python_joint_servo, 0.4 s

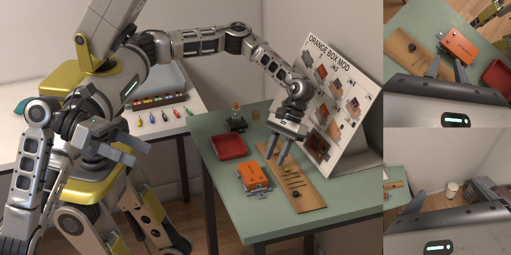R joints 3 67 70 140 -92 99 3, 310 -381 1251, 93 3 -37, 18 -90 39, 110. L joints 87 37 -102 77 -54 72 -89, 469 121 909, -27 -49 -83, -87 48 0, 34. Torso joints 416. Base. Camera 772 -1229 1910, -32 78 -54, 94 32 -9
right.servo_j([0.053, 1.169, 1.225, 2.443, -1.612, 1.722, 0.049])
right.gripper.move(0.110)
left.servo_j([1.518, 0.648, -1.783, 1.343, -0.945, 1.261, -1.552])
left.gripper.move(0.034)
torso.move(0.416)
base.move(0.000, 0.000, 0.000)

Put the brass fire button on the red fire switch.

left.servo_j([1.462, 0.845, -1.769, 1.506, -0.908, 0.929, -1.250])
